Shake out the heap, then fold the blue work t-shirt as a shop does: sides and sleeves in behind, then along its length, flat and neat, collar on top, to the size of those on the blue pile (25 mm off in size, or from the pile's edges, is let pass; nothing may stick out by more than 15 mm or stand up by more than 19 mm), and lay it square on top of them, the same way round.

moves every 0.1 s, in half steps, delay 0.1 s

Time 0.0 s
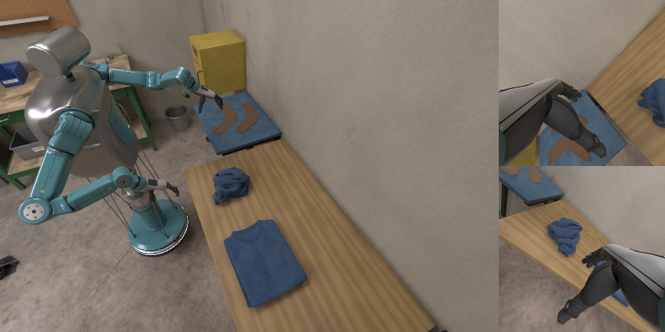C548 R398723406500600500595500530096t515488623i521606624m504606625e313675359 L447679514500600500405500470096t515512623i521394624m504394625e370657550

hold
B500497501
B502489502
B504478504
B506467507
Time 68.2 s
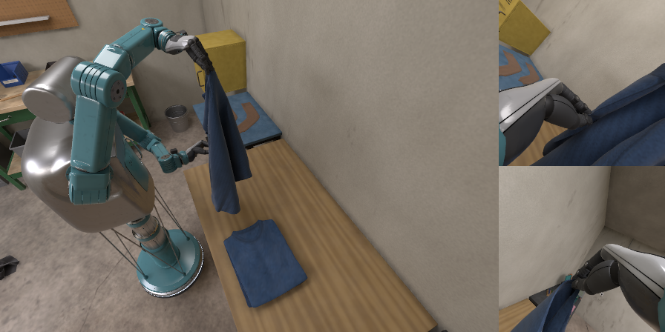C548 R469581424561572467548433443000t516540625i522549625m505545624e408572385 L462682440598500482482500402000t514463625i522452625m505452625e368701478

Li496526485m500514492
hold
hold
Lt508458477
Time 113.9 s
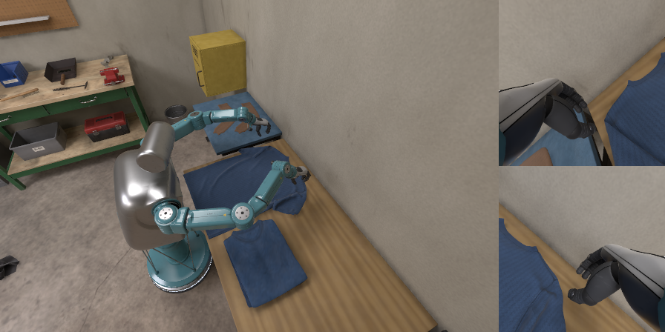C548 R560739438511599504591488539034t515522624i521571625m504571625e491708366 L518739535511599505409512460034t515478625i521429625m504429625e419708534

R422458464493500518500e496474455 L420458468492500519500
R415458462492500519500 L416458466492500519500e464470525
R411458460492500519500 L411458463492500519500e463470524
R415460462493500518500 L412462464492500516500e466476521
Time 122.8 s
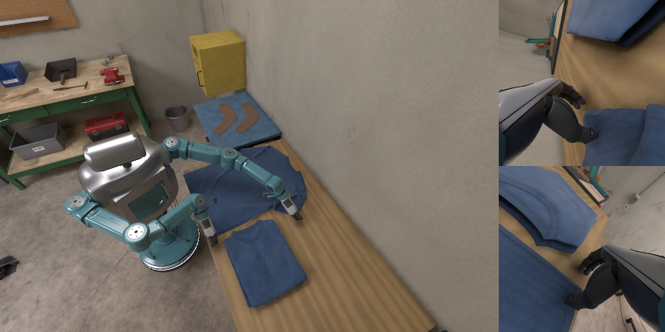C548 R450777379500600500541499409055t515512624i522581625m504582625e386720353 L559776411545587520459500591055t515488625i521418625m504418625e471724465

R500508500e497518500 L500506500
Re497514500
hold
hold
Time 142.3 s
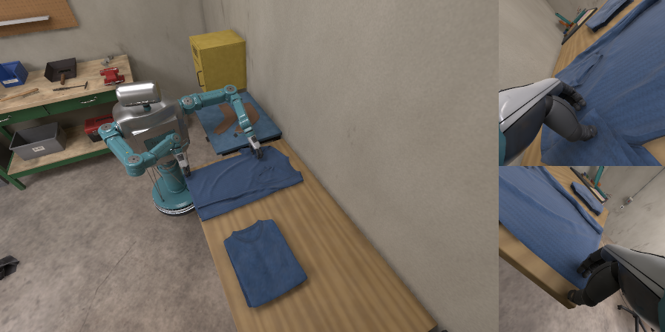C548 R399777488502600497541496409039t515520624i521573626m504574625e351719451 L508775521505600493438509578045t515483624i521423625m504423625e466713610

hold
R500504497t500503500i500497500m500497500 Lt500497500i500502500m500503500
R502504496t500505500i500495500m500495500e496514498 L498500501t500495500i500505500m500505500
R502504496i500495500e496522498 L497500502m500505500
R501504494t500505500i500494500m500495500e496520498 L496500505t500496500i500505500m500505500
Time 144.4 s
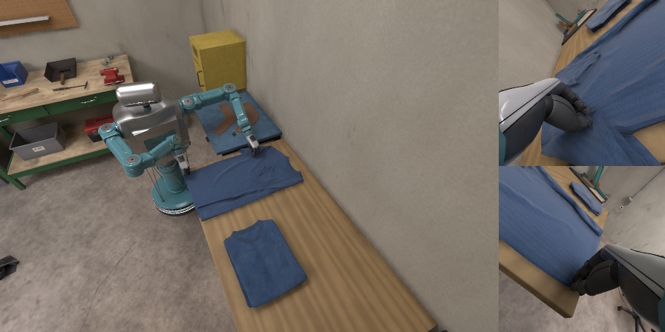C548 R401776485502600497541496409000t515536626i521549625m504550626e350718449 L506775523505600493438509578000t515465624i521448626m504451625e465712612

Lt500494500i500504499
R499504498t506538478m501486492 Lt500493499
Lt501484495i499511496m501506497
Lt503470486i497521490m501511494
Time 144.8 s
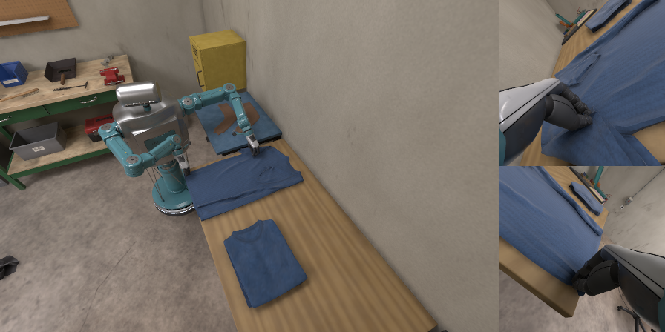C548 R401777485502600497541496409000t514541624i521546624m505549625e350718449 L506775523505600493438509578000t515463625i522450626m504452626e465712612

Lt505459477i495528484m501515491
hold
hold
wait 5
R500498500 L504484499499498498500
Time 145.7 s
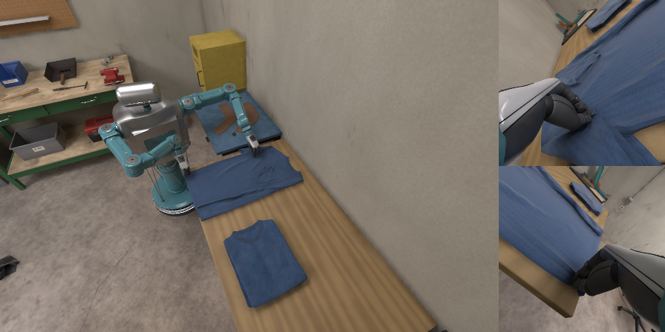C548 R401777485502600497541496409000t514541624i521546624m504549625e350718449 L506775523505600493438509578000t515461625i522451625m505454625e465712612

R499490498498500501500 L507468500498496497500
R500486497497500500500 L510462497498494497500
R500484497 L511464494498494497500
R502484496497500500500 L513466490498496497500
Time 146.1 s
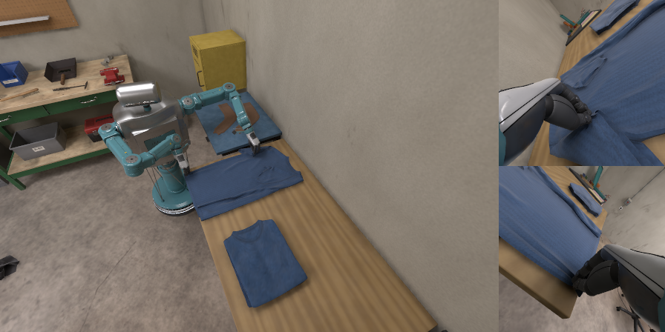C548 R401774484502600495541495409000t514541624i521545624m504549625e350717449 L508768523508599492435511575000t515461625i522452625m505454625e464711613

R502482496496500498500 L514468489498496497500
R504482495496500498500 L516468488495494496500
R504482492496500498500 L516468485495494496500
R505480486493500498500e499478498 L519468478495492494500
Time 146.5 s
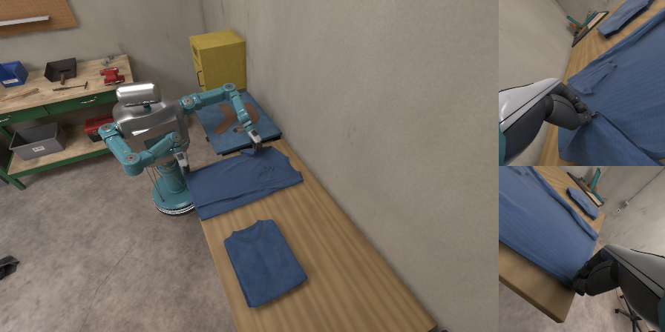C548 R402771483503600493541492409000t514541624i521545624m504549625e350715449 L511762520510599489433515573000t515461625i522452625m505454625e465711612

R507480482493500498500e500464500 L521468471495492494500
R510480480493500498500e500452500 L523470467495492494500
R510482477492500496500e500452503 L523474465494492495500
R512486476492500496500e497460502 L524480462494492495500
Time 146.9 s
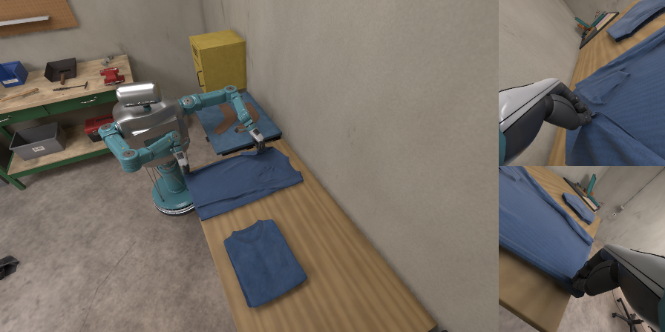C548 R404766478505599487541486410000t514541624i521545624m504549625e350706449 L516755513515598486429521567000t515461625i522452625m505454625e468714606

R512490476493500498500e497470502 L522488463495492494500
R510496474492500496500e497482500 L524496462495492494500
R512500473492500496500e496490498 L524502459495490494500
R514502472492500496500 L523506457494488492500
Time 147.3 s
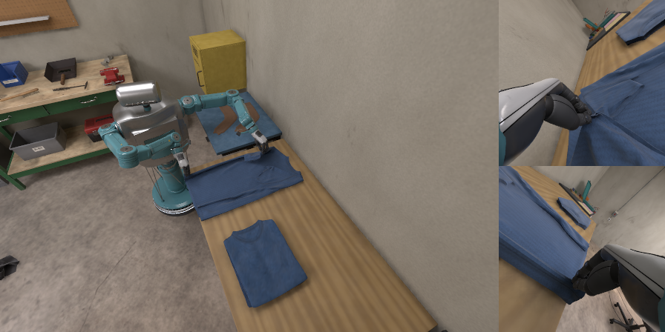C548 R406765473508598482540480411000t514541624i521545624m504549625e349701449 L521753505520597484426526562000t515461625i522452625m505454625e471717598

R514502472492500496500 L521508459494490492500
R512502470492500496500 L521512459495490494500
R512502470492500496500 L521512459495490494500
R512502476492500496500 L518512464497490492500
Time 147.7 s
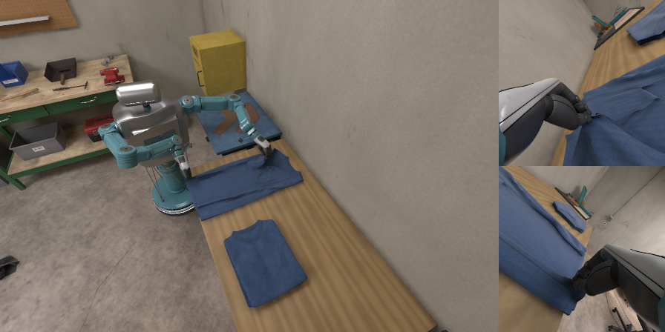C548 R409765466510597476539474412000t514541624i521545624m504549625e349701449 L526755496525595482423531555000t515461624i522452625m505454625e473721589

R511504479492500496500 L517514469497490492500e506510465
R510506480493500498500 L515516471496492495500
R510508480495500496500 L515518471496494495500
R508510481495500496500 L512520473498494494500
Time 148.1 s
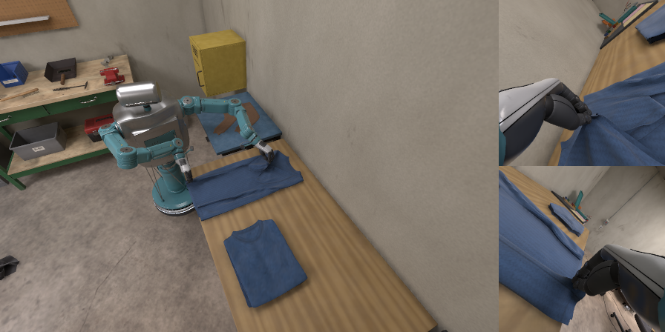C548 R411766462512595472539469413000t514541624i521545624m504549625e349702449 L529758490530594481421535550000t515461624i522452625m505454625e474722583

R508514484496500498500 L512522476499492496500
R508516484496500498500 L512526476498494497500t506461478
R507516487495500496500 L510528477498494497500
R506518488493500498500 L508530481496494495500
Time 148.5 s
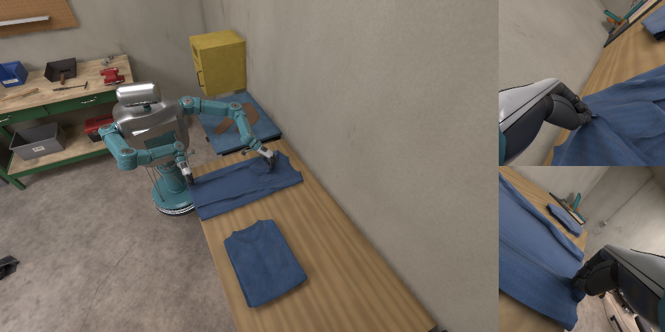C548 R413769458514594468538465414000t514541624i521545624m504549625e349704448 L532764484533592481420538545000t515461624i522452625m505454625e474727575

R504518489 L506528485496494495500
R502512493497500500500 L503518490
L501506494
hold
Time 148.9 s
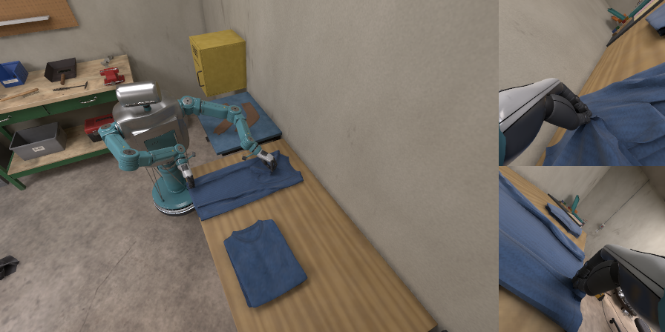C548 R414772457515593466538463415000t514541624i521545624m504550625e349706449 L532768482536591481419541543000t512459624i521455624m504452626e473729572

L502500503t508463479i496523486
hold
hold
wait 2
R503496490 L505500491502498499500
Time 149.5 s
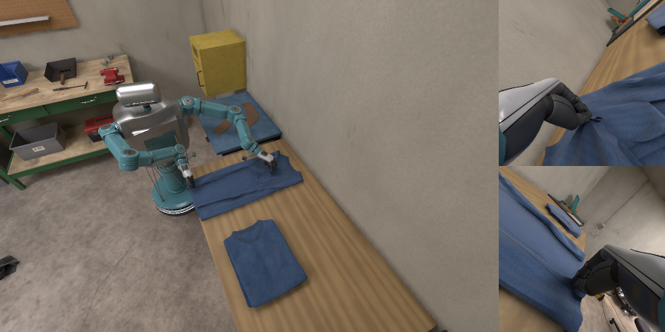C548 R414772457515593466538463415000t514541624i521545624m504550625e349706449 L533768482536591481419541543000t512458624i521455624m504451626e473729572

R507494482499498498500 L514500482502496499500
R510496477 L515500476499496498500
R510498477499500498500 L513500477499496498500
R509498478499500498500 L513502480
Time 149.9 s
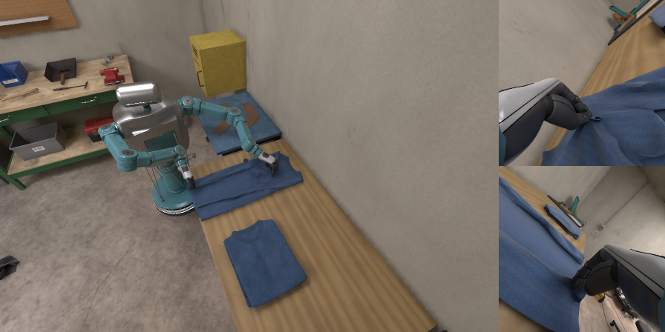C548 R415771453515593465538462416000t514541624i521545624m504550625e348705448 L535768478537591482419541541000t512458624i521455624m504451626e473730567

R507500480499500498500 L515502481499496498500
R507502477499500498500 L514504479498496497500
R507506477497500500500 L511506479498496497500
R509510478 L513510480500496497500
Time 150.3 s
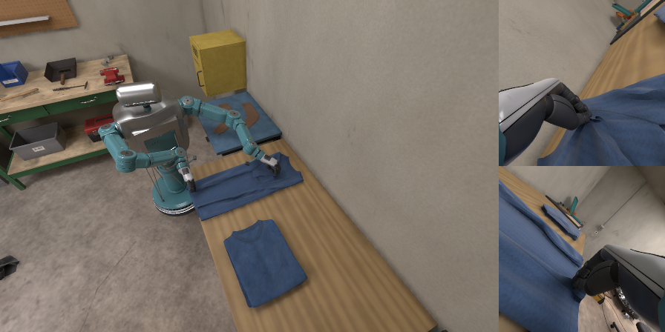C548 R417771448516592464538461416000t514541624i521545624m504550625e347706446 L538769474539590482418543538000t512458624i521455624m504451626e471731560

R508512481499500498500 L512514483500496497500
R506508488499500498500 L507510490499496498500
L502504496
R500500500
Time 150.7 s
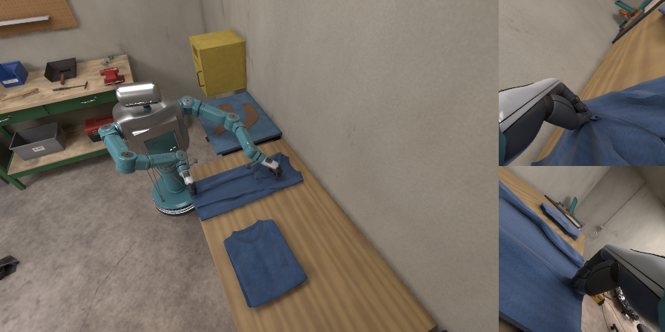C548 R418773445517592463537460417000t514541624i521545624m504550625e347707446 L540770471540590483417543536000t512458624i521455624m504451626e470732555

hold
hold
R500504497511500504500 L499508496505500509500
R502508496519500508500 L500512493509502518500
R502506496515500506500 L498508491507502515500
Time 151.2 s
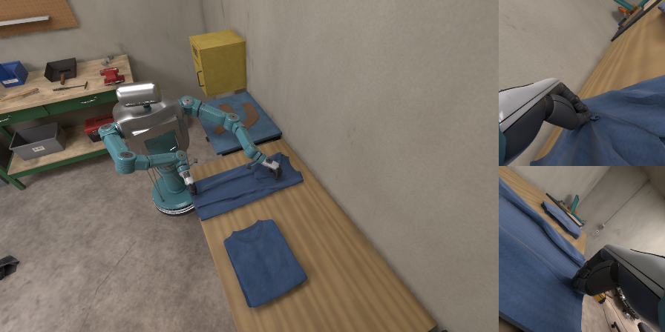C548 R418773445515593468538464415000t514541624i521545624m504550625e346707446 L540772471536592485416539537000t512458623i521455624m504451627e470732554

hold
hold
hold
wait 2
Rt506537480i496478487 Lt508465481
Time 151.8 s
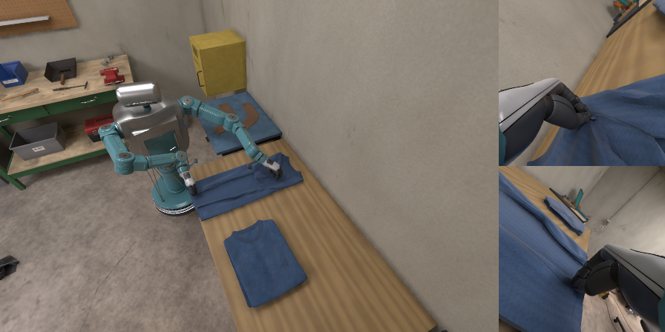C548 R418774445513595472539469413000t514541624i521545624m504550625e345707445 L540772470532594486414534538000t512458623i521455624m504451627e469731551

Rt504526487i498487493m500493495 Lt506475488i498512493m500508494
Rt502504497i500505500m500506499 Lt504497498i500494500m500492499
Rt501488501i500517502m500514500 Lt503514501i500480502m500486500
Rt501485501i501517501m501516501 Lt504518502i501479502m501486499
Rt501486501i500514501 Lt505519502i499480501m501488499
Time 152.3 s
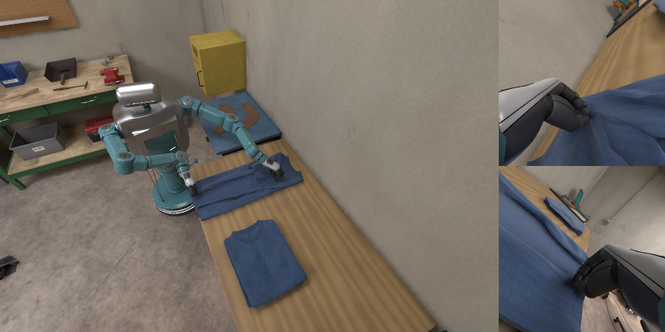C548 R418774445513595472539469413012t515533624i521559625m504562625e345707445 L540772470532594486414534538013t514467624i521439625m504438626e469731551

Rt500494500m500505500 Lt501508500i500493500m500495499
Lt500501500i500499500
Rm500499500 Li500503500
Li500502500
Lt500499500
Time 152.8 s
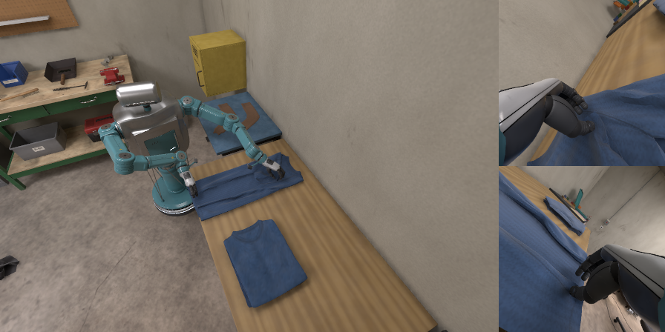C548 R418774445513595472539469413023t515528624i521566626m504566625e345707445 L540772470532594486414534538026t515474625i521433626m504433625e469731551

hold
hold
hold
Rt500499501
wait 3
R500492497 L503492498
R502484493e498482501 L505482496
R501476492501500502500 L505474496
R501472494t500500499 L502468499500502503500
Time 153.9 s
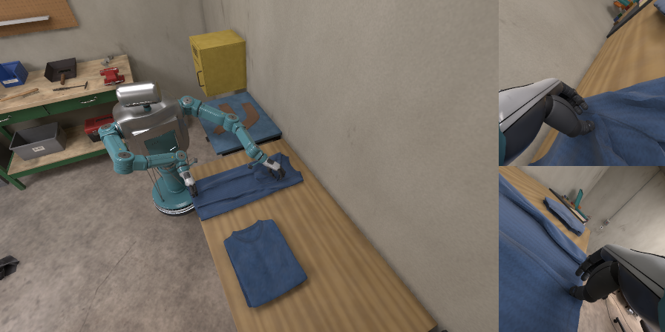C548 R419772444513595472539469413024t515527625i521566626m504566625e344706445 L540771470532594486414534538026t515474625i521433626m504433625e469730551

R499466498504500502500 L494462502502506506500
R497460500508500504500 L488452507505508509500e512468516
R494452499508500504500 L479442511506510511500
R492450499508500504500 L471438515507512512500
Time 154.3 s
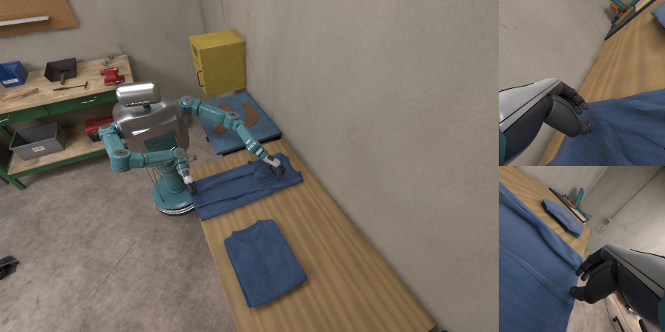C548 R418764443511596476540473412023t515527624i521566626m504566625e342700444 L538761471527596487414530542026t515474625i521433626m504433625e472723554

R492450499508500504500 L465440514507512512500
R490452500509498505500e482468496 L463444514507512512500
R486454498509496505500e475466494 L458450515508512514500
R480456497509494505500 L454454515510512513500
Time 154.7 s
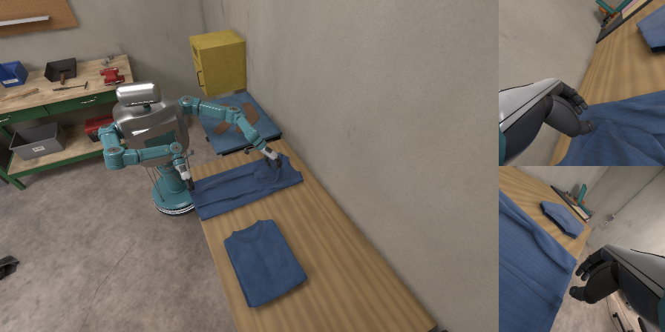C548 R416755444508598481541479411024t515527624i521566626m504566625e339695443 L532750473519598489416521550025t515474625i521433625m504433625e473719557

R475458497511494504500 L447458516510514513500
R468458494511494504500 L437460516510514513500
R462458494509492505500 L429460516511514514500
R457458493509492505500 L422462517511514514500
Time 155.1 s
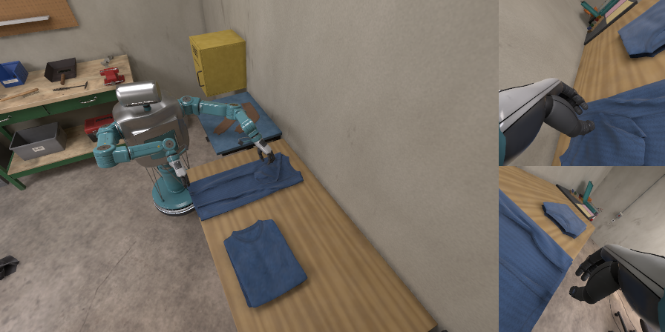C548 R410745443506599489546488412024t515527624i521566626m504566625e328689439 L518740477508600495421509560025t515474625i521433625m504433625e474714562

R451460492510494507500 L416464519510514513500
R447460493510494507500 L410468521510512513500
R444460493509492505500e437480490 L402470520511512514500e502480509
R443464491509492505500e438480495 L405474520511512514500
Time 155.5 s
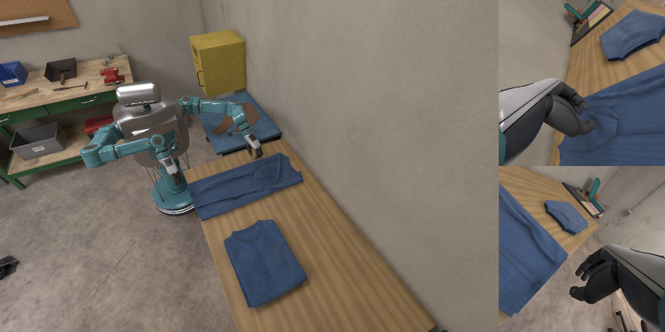C548 R399736442502600497551496414024t515527624i521566626m504566625e316685437 L499733482499600502427498568025t515474625i521433625m504433625e475711565

R462476494e460488498 L439484512507508510500
Re487496500 L478494504
L499502498
hold
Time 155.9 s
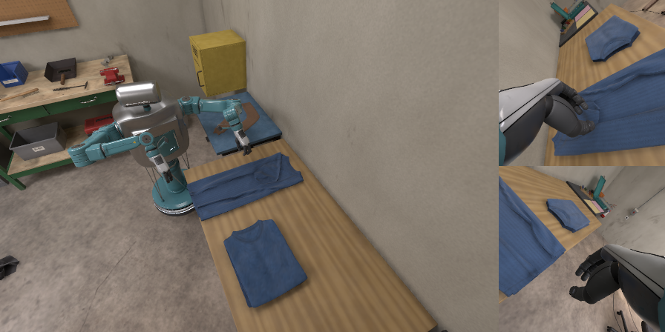C548 R393732441500600500553500415024t515527624i521566626m504566625e310684436 L489730484494600506430491571025t515474625i521433625m504433625e475710565

hold
hold
hold
hold
hold
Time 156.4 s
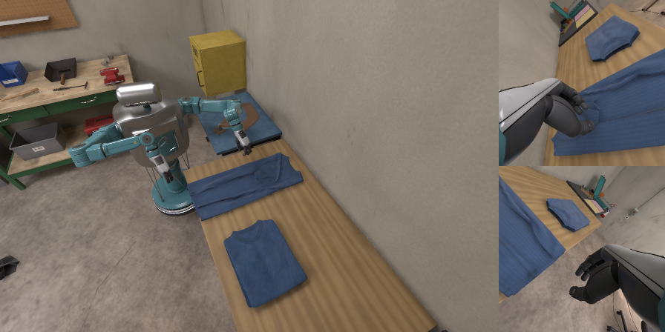C548 R393732441500600500553500415024t515527624i521566626m504566625e311684436 L489730484494600506430491571025t515474625i521433625m504433625e475710565

B500497503
B501492508
B501486513
B502480518
B502475524
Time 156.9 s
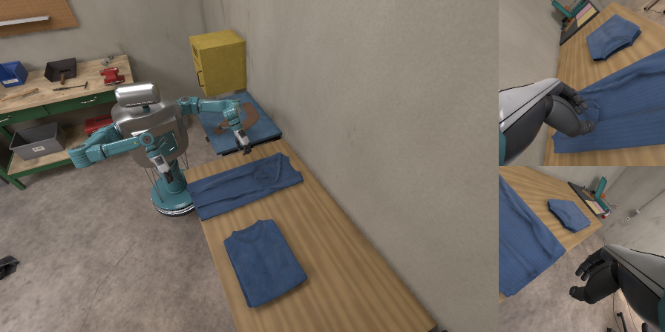C548 R393732440500600500555500417024t515527624i521566626m504566625e311684434 L488730486493600506429491570025t515474625i521433625m504433625e472710566

B502470530
B503465534
B504460538
B504456543
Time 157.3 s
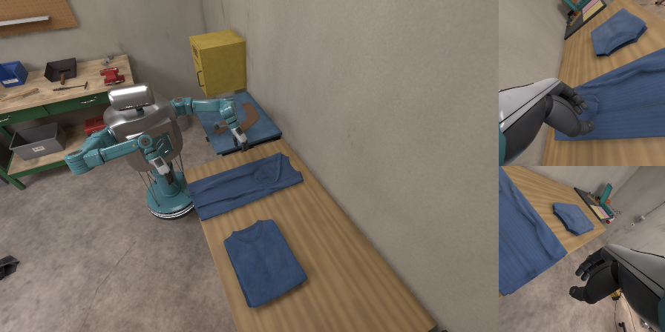C548 R394732438500600500562500422024t515527624i521566626m504566625e312684424 L484730491493600505423491563025t515474625i521433625m504433625e461710570

B505451548
B506447551
B506444555
B507441558
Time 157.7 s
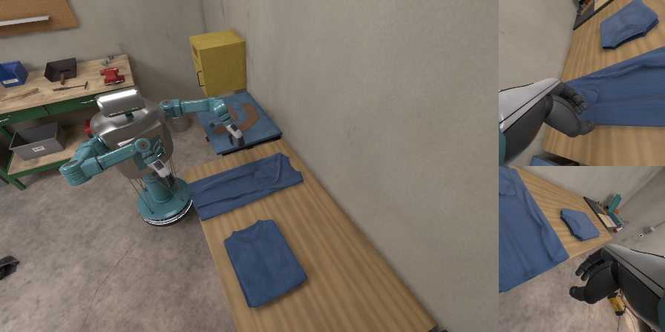C548 R395732433500600500573500432024t515527624i521566626m504566625e316684408 L477730499492600504415491551025t515474625i521433625m504433625e443710574

B507438561
B507435563
B508433565
B509431567
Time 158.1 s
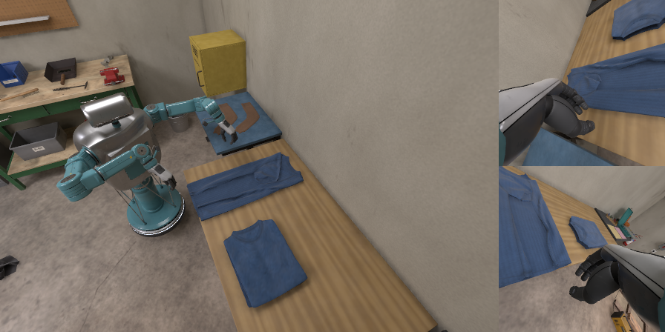C548 R398732427500600500586500449024t515527624i521566626m504566625e328684383 L464730509492600503406491532025t515474625i521433625m504433625e412710574

B509430569
B508429570
B508428570
B509428570
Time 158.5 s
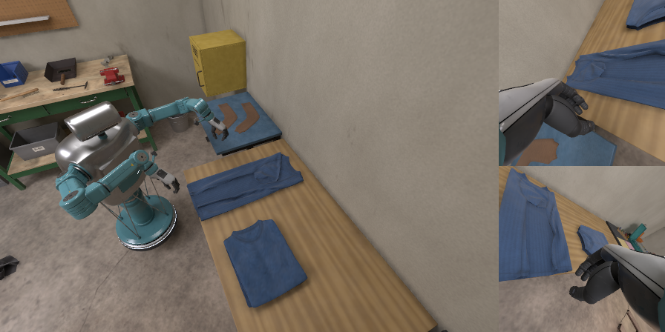C548 R403732422500600500595500468024t515527624i521566626m504566625e344684364 L449730516491600501401491511025t515474625i521433625m504433625e384710569

B509429569
B509430568
B508431567
B508433566
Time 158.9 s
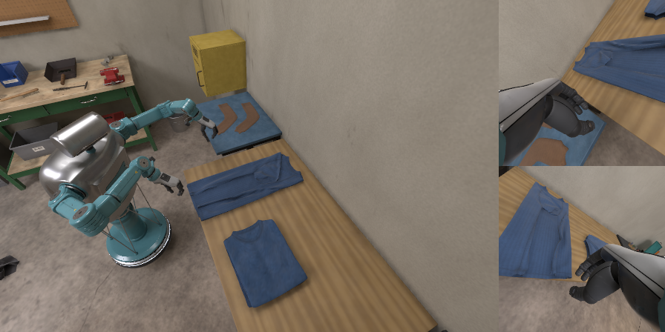C548 R408732417500600500599500489024t515527624i521566626m504566625e363684348 L434730519491600499401491490025t515474625i521433625m504433625e359710557

B508435564
B507438561
B506441558
B506444555
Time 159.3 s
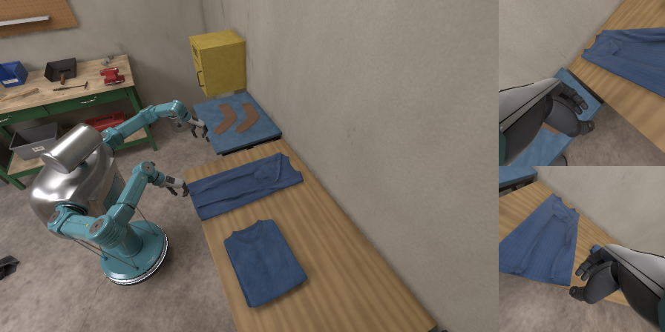C548 R414732415500600500600500509024t515527624i521566626m504566625e383684339 L419730520492600497405491471025t515474625i521433625m504433625e339710543

B506447551
B505451547
B504455543
B504460539
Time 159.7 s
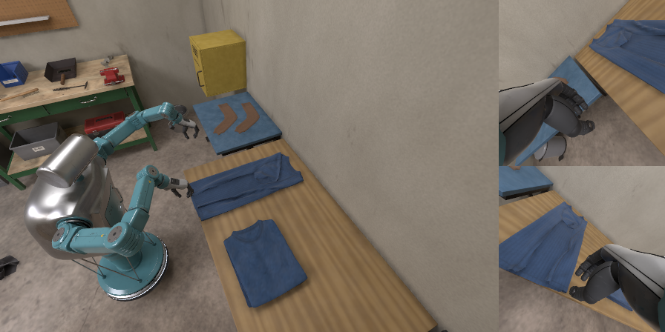C548 R418732413500600500597500522024t515527624i521566626m504566625e396684334 L409730518492600496410491458025t515474625i521433625m504433625e328710532

B503465534
B502470529
B502476524
B502481519
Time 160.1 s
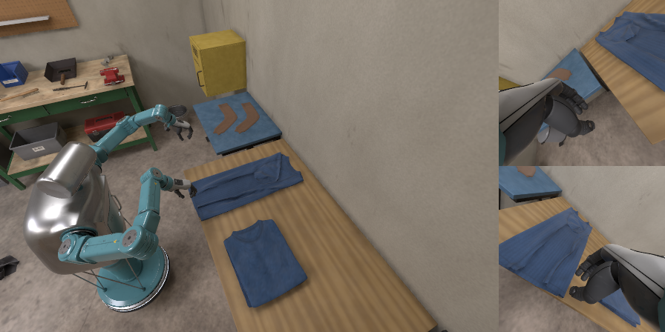C548 R422732413500600500594500533024t515527624i521566626m504566625e408684332 L402730516492600495415491448025t515474625i521433625m504433625e319710521

B501486514
B500492508
hold
hold
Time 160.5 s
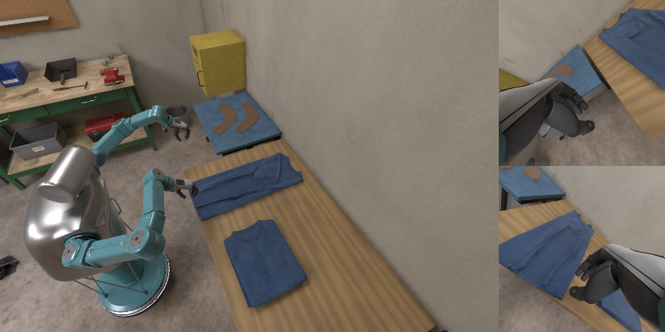C548 R423732413500600500593500537024t515527624i521566626m504566625e413684331 L398730515493600495417491444025t515474625i521433625m504433625e316710516

hold
hold
R502502499t500499500i500501500m500501500 L500502493502500499500
R504512495502500493500t500494500i500507500m500507500 L503514458504502492500t500506500i500494500m500494500
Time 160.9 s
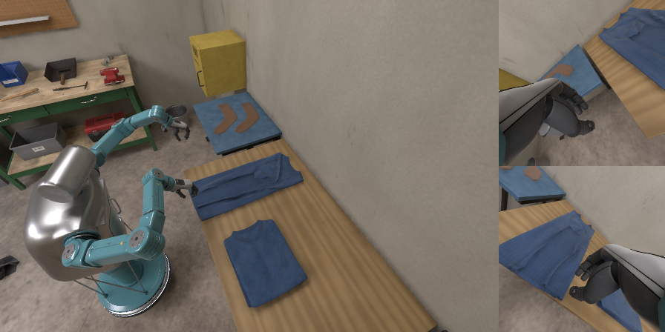C548 R423732413500600500593500537024t515527624i521566626m504566625e413684331 L398730515493600495417491444025t515474625i521433625m504433625e316710516

R507524490506500485500t500488500i500512500m500512500 L505528418508506484500t500511500i500488500m500489500
R507530487508498481500t500487500i500513500m500513500 L506534400511508481500t500512500i500488500m500488500
R509532488508498481500t500491500i500508500 L504534401513508480500i500492500
R509532488507498482500 L505536408511508479500
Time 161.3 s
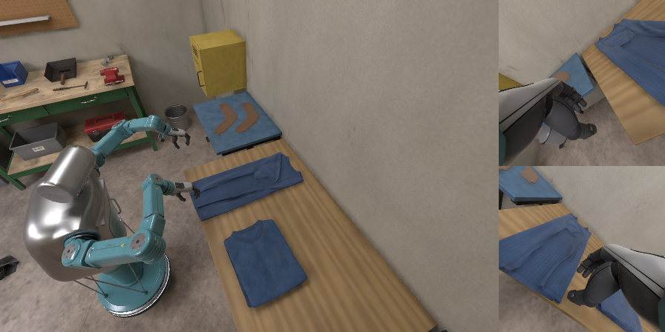C548 R425737411511599504592489538048t515516624i521578626m504578625e414687328 L399735499504600502415504448047t515484625i521422626m504422625e316715516

R509534488508500484500 L504540414510506480500
R507536490509500483500 L503540419510506480500e520522493
R507536490508498481500 L504540424510508480500
R504538492507498482500e506524495 L503540432510508480500
